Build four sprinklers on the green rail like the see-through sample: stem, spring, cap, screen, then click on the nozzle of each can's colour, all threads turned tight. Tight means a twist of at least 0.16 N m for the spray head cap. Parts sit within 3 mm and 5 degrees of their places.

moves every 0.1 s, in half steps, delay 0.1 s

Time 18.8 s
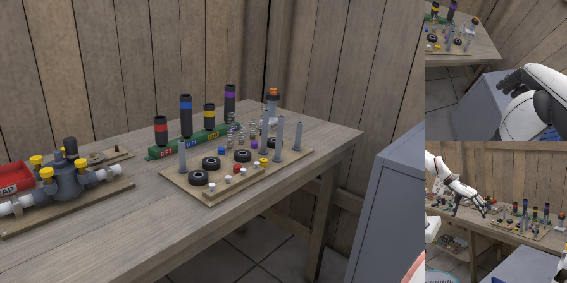C524 R613534355501600500513500599136t521485675i530648677m506649678r482650673l460647646e533448262

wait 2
Ri501500500m501500500r500485502l500497502
Ri503500500m502500500r501441491l502469509
Rm503500500r502418458l509424494
Ri502501500r503434425l510416453
Rr502473443l505453435
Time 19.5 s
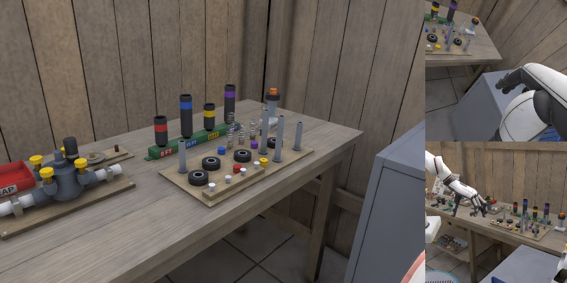C524 R613534355501600500513500599136t521485675i533648677m508649678r484570643l467583648e533448262

Rr501495474l502490452
R500500500r501500496l500501485
Ri500499500r501500493l501500494
R492490502t500506502i500494501m500494500r500501494
R479476507t500511501i501490500m500488500
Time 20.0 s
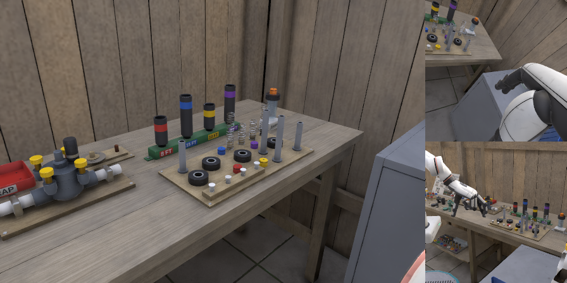C524 R613534355501600500513500599136t521484675i533644678m509649678r486557596l470555586e533448262

R457468516500492500500t500511501i501494499m500488500
R434468524500478500500t500511500i501496498m500488500
R421474529500468500500t500511500i500493499m500488500
R419482531500464500500t500511500i500489500m500488500
R417488532500462502500t500511500i500489500m500488500
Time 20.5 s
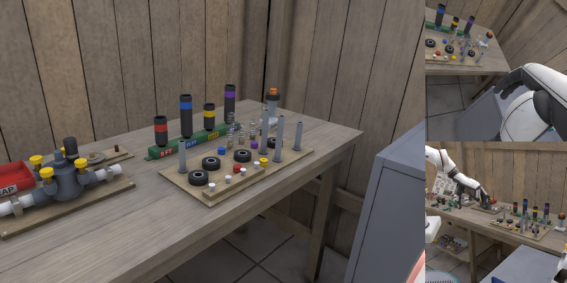C524 R598526361502600500496500600104t522504677i534630678m509628678r486557594l470555585e530449258

R415490532500462502500t500511500i500488500m500488500
R417492532501462504500t500510500i500489500m500488500
R415494532501462504500t500509500i500488500m500488500
R419498529501462504500t500509500i500488500m500488500
R417502530500462502500t500509500i500488500m500488500
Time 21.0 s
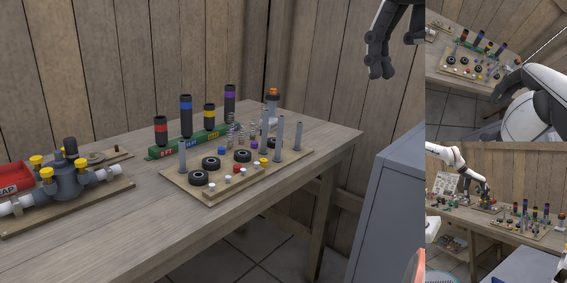C524 R576524369502600500462500592067t522520677i534610678m509608678r486557594l470555585e532449257

R417504532500464502500t500510500i500487500m500488500
R415506532501462504500t500510500i500489500m500495500
R417506532501462504500t500511500i500494500m500495500
R417510532501462504500t500500499m500498500
R417512532501464504500t501513497i499492498m500491497r500500497l500500498
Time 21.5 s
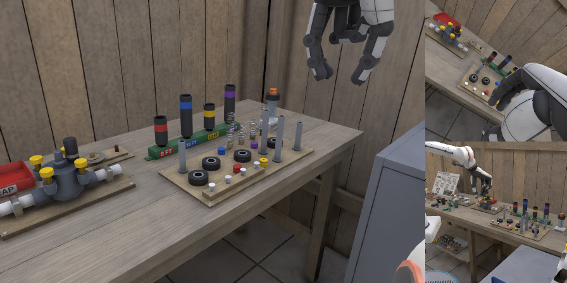C524 R551526379501600500430501571037t522535677i534594678m509594678r486557594l470555585e538448265

R417516532500464502500t500503500i500499500m500499500r500500499l500500499
R419520529500464502500l500500501
R417526530501462504500t500502500i500499500m500500501l500500501
R419530531501462504500t500501500i500501500m500501500r500500501
R417536532501462504500
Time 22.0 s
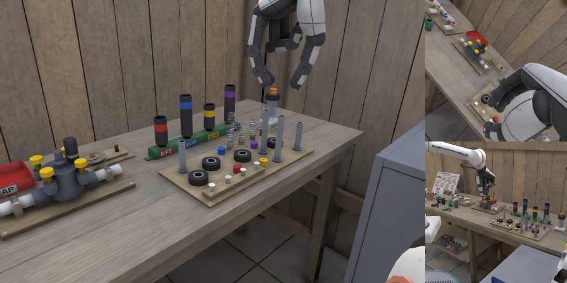C524 R531531387501600500411501546028t522541676i533591678m509591678r486557593l469555585e541449275

R419548531500464502500
R422562529500468502500
R438572523503478503500
R456574514503490503500
R475564506
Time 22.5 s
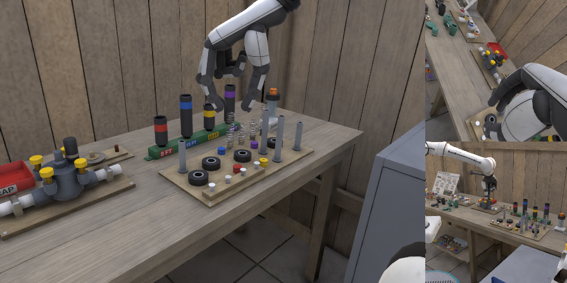C524 R511546395501600500402501520031t522540676i534593678m509593678r486557594l469555585e540453293

R490550502
R500526500
R501510498
R501500498
hold
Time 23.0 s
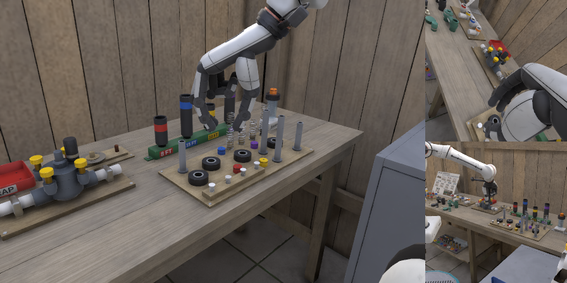C524 R508555395500600500402500520031t522540676i534593678m509593678r486557594l469555585e539454297

hold
hold
hold
R503496497
hold
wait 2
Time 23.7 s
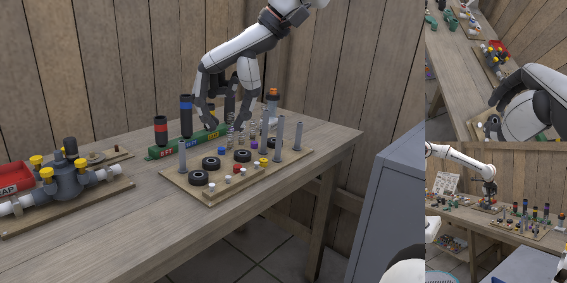C524 R509555395500600501402500520031t522540676i534593678m509593678r486557594l469555585e539454297

B501499500
B506496500
R501498498 B515491500
B526485500
B536479501
B544474501
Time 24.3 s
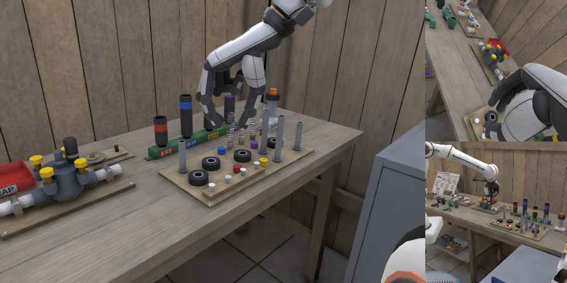C524 R513555400500600501402500520031t522540676i534593678m509593678r486557594l469555585e544454302

B551470501
B554467501
B556466501
B556467500
B553469500
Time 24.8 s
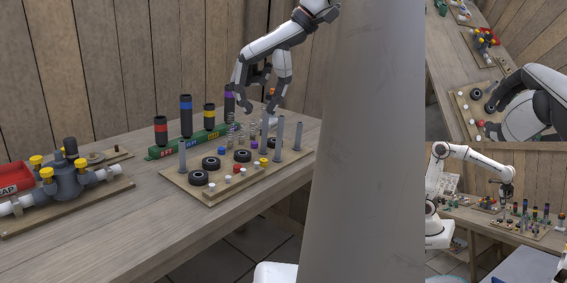C524 R532555425500600501402500519031t522540676i534593678m509593678r486557594l469555585e563454327

B548471501
B543474501
B535479500
B526485500
B515491500
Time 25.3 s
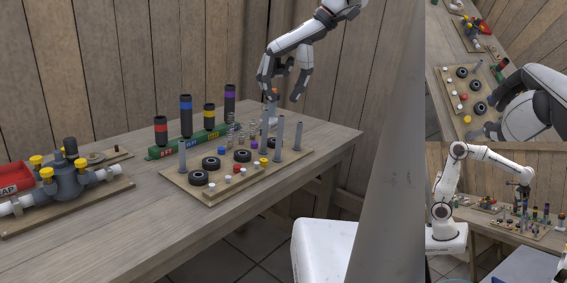C524 R550555448500600501402500519031t522540676i534593678m509593678r486557594l469555585e581454350

hold
hold
hold
hold
hold
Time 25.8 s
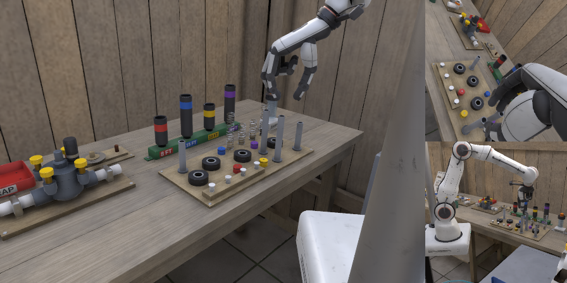C524 R553555451500600501402500519031t522540676i534593678m509593678r486557594l469555585e584454353

hold
hold
R500506502500508500500
R501518506500518500500
R502530508500524500500
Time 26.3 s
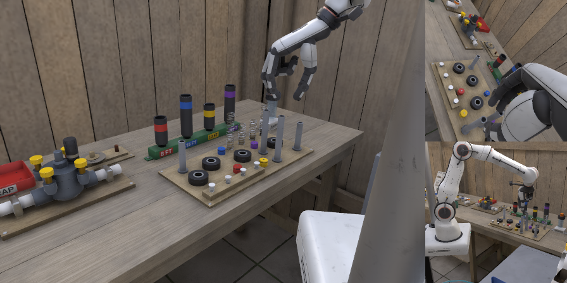C524 R553556452500600500403500523031t522540676i534593678m509593678r486557594l469555585e584454353

R502534508502526500500
R501530504502520500500
R502522501502512500500
R502512500
hold
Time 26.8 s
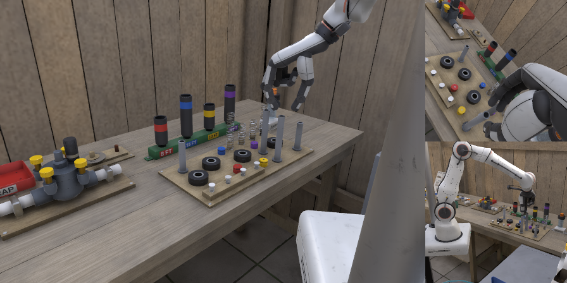C524 R553564454501600500408501539031t522540676i534593678m509593678r486557594l469555585e583454353

hold
hold
hold
R495510495t499502500i500497500m500498500
R488522493t499504500i500495500m500495500
R490524492i500495500
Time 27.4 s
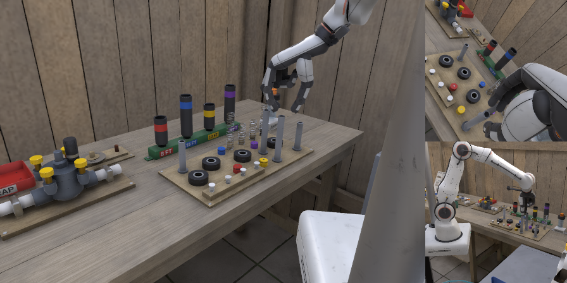C524 R552565454501600501408500539030t522541676i534592678m509592678r486557594l469555585e583454353

R497520497t500503500i500495500m500495500
R501514498t500503500i500495500m500495500
R501510498t500503500i500495500m500495500
R501504498t500503500i500495500m500495500
Rt500503500i500495500m500495500
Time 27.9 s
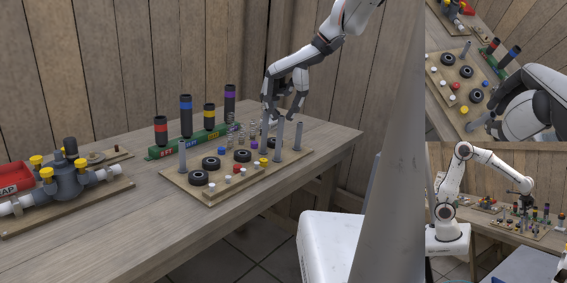C524 R551570453501600501408500539016t521546676i534584678m509584678r486557594l469555585e583455355

Rt500504500i500494500m500495500
Rt500499500i500496500m501500500
Rt500504499i499498499m500499499r500500499
R501496498t501509497i499498498m500497498r500500496l501501497
R501478498l501501496
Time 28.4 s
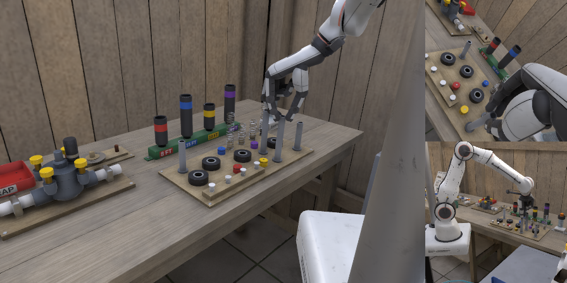C524 R551570453501600501408500539011t521547677i534578679m509580678r486557594l469555585e583455355

R501454498t501508498i499496499m500496498r500500496l501501496
R501424498i499495499r500500496l501501496
R500404500m499495498r500500496
R500392500t500509498r500501496l500501497
R494392501t500510497i499495498r500501496l500501497
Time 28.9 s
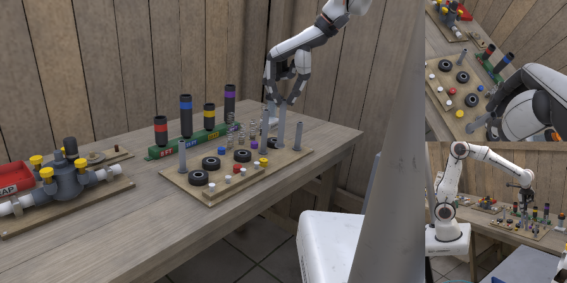C524 R551553453501600501408500539009t522549676i534578678m509580678r486557586l470557578e583452347

R476396510500502500500t501511497m500495498r500501496l500501497
R453406519498506500500r500501496l500501497
R431424529498510500500l500501497
R418444534500514500500r499502498
R408460538500516502500
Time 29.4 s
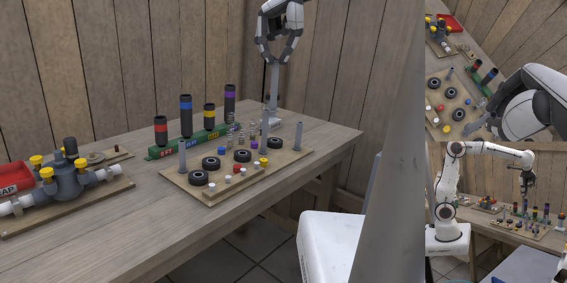C524 R542531457501600501410500543008t522549676i534578678m509580678r486558581l469559573e581451345

R406470539502516501500
R402478539502516501500t500510497r500502499
R402484539502516501500
R403490541503516503500
R399494542503518503500
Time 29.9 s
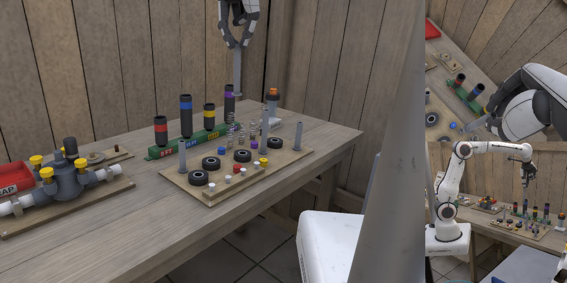C524 R516523468501600500417501556008t522549676i534578678m509580678r486561579l469559572e574455354

R401500542504518501500
R401502540504518501500
R410506536505516503500
R423508531503512503500
R444512524502506501500
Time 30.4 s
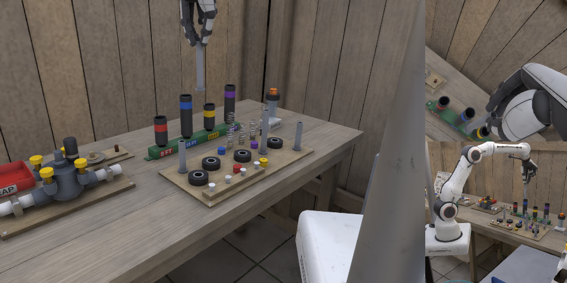C524 R488523480500600500428500569008t522549676i534578678m509580678r486561579l469559572e559465369

R464512515
R487506505
hold
R504498499502502501500
hold
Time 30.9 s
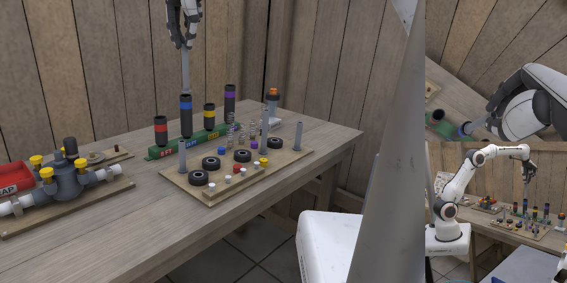C524 R481525483500600500429500570008t522549676i534578678m509580678r486561579l469559572e556468372

R501498498
R501500498
R500508498502500501500
R497516497507500503500
R499518496
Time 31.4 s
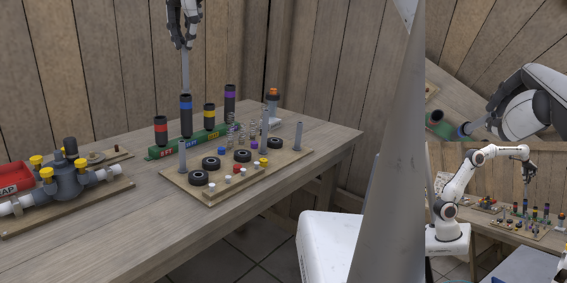C524 R480527483499600502430498571008t522549676i534578678m509580678r486561579l469559572e557467370

R501518498
R502526500
R501536498
R501556496
R501574498
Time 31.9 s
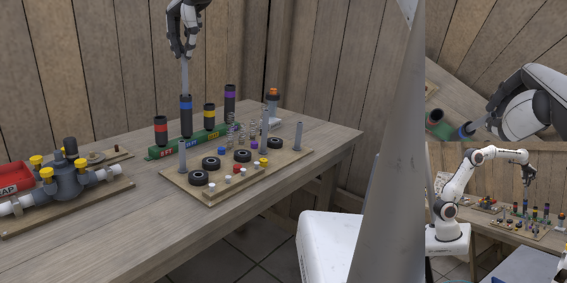C524 R480535483499600504430496571008t522550676i534578678m509580678r486561579l469559572e557467370

R501584498
R503580497
R503568497
R503552497
R501536498
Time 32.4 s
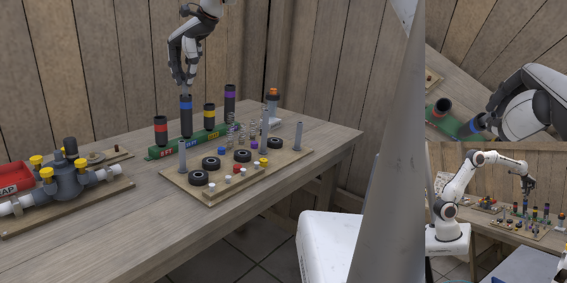C524 R480555484499600504430497571008t522550676i534578678m509580678r486561579l469559572e556469372

R501520498
R501508498
hold
hold
R501498498t500505499i499498499m500497499
R501500498t500499500i500499500m500499500
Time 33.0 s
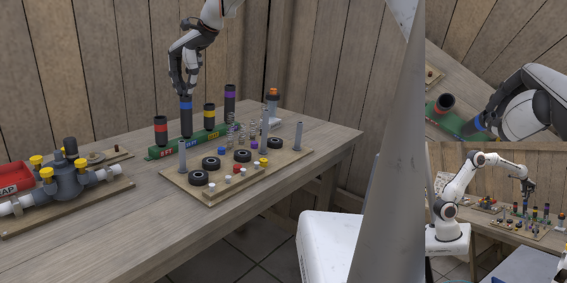C524 R480561483499600504430496571008t521549676i534578678m509580678r486561579l469559572e555470373

Ri500501500m500501500
Rt500499500i500502500m500502500
Rt500499500i500503500m500503500
R501496498t500498500i500504501m500503500
R503482493t500491500i501514501m500511500r500498505l501498504
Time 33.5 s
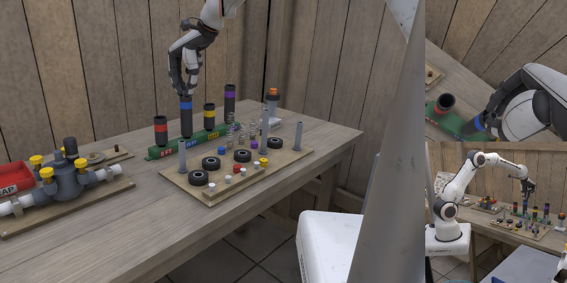C524 R480561483499600504430496571012t521547676i534579678m509582678r486561579l469559572e555470373

R502466483500498500500i500517500m500511500l500498504
R504460458500492500500t500496500i500510500m500507500r500498509l501498508
R507470435498486499500i500502500r500498507l501498506
R508494414498482499500i500498500r499500505l500500504
R508516404498478499500r500500503l500500502
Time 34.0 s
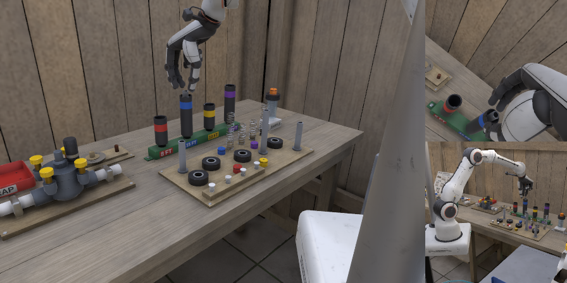C524 R481554475499600504426497567033t521539676i534595678m509593678r486558589l470556580e558465367

R510532401498478499500r500500503l500500503
R510540403496478499500
R509550407496478499500r500499502
R508554414496478499500l501500501
R507554426496482499500
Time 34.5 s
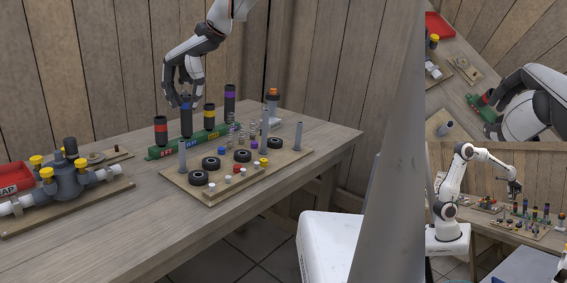C524 R483565448500600503413498549032t521539676i534593678m509593678r486557594l469556584e563457354

R507550441496488499500
R505542462
R503530479498498500500
R502516491
hold
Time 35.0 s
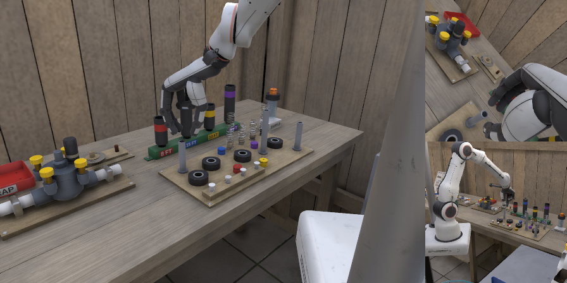C524 R484576437500600501410500543032t521539676i534593678m509593678r486557594l470556585e563456353

hold
hold
R495512495t500505500i500495500m500494500
R490524492
R492528492t500504500i500494500m500494500
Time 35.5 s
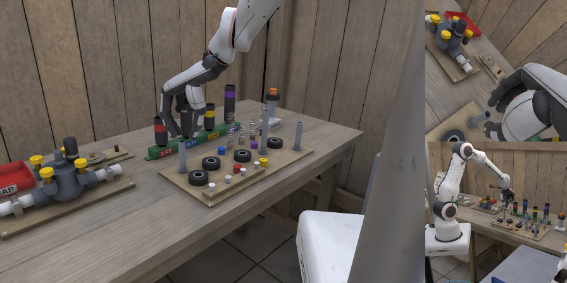C524 R483578436500600500410500543026t521542676i534591678m509590678r486557594l470556585e562457354

R497520497t500504500i500494500m500494500
R501514498t500504500i500494500m500494500
R502510500t500504500i500494500m500494500
Rt500504500i500494500m500494500
Rt500501500i500494500m500498500
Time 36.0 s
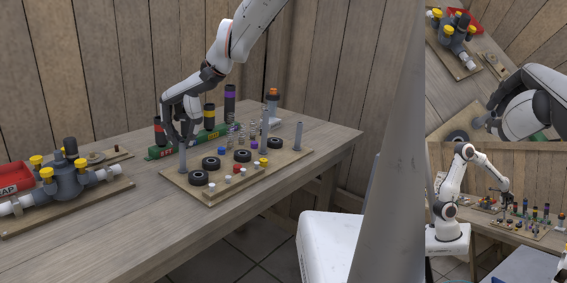C524 R482583436500600500410500543011t521548677i534581679m509580679r486557594l470556585e560458357

Rt500503499i499498499m500499499
Rt501508498i499498499m500497498r500501497l500500498
Rt501511497i499497498m500496497r500500496l501500496
R501496498t501508498i499497498m500496498r500500496
R501480498r500500496l501501496
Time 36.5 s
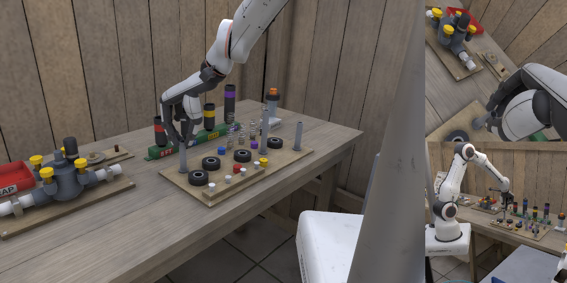C524 R482583436500600501410500543009t522549676i534580678m509580678r486557591l470556582e560458357

R502460500i499496499r500500496l501501496
R499434504r500501496
R494418510t500508498r500501496l500501497
R485408524500506500500t500509497r500501496l500500497
R476414538500512500500t500510497i499495498m500495498r499501496l500501497
